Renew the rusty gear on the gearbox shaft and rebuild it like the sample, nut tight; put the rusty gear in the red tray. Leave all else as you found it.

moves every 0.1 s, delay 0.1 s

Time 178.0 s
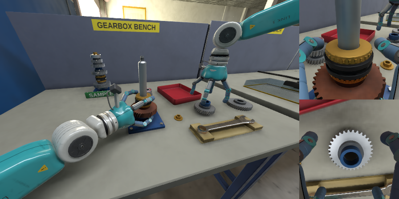C527 R558545346500600501579500439113t500436624i563500623m500563623r437500623e616468310 L491547330561505579558429459093t500553623i553500623m500447623r447500623e418540228

R468459492
R465460491
R465461491
R465461491e475492516
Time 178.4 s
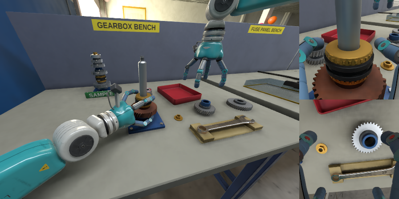C527 R546527343500600501579500439114t500436623i563500623m500563623r436500623e611465314 L492547330561505579558429459093t500553623i553500623m500447623r447500623e419540228

R464461491e472489516
R464462491
R463463491
R460466490
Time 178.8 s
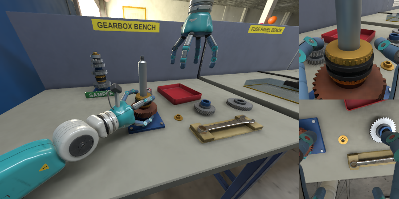C527 R529509339500600501579500439114t500436623i563500623m500563623r436500623e596460322 L492547330561505579558429459093t500553623i553500623m500447623r447500623e419540228

R457472489
R454480488
R452486488
R454491488
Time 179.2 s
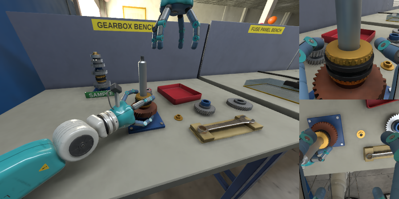C527 R512499335501600501579500439114t500436623i563500623m500563623r436500623e583458327 L492547330561505579558429459093t500553623i553500623m500447623r447500623e419540227

R460494489
R470497492
R481498495
R491498497
